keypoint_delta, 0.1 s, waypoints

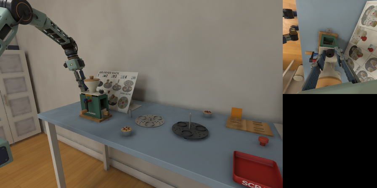R -377 183 935, 24 97 -3, 12 0 99, 34. Base. Camera 373, -1 25 97, 100 2 0

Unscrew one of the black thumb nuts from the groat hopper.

R513501522445499480515499443 B501500500
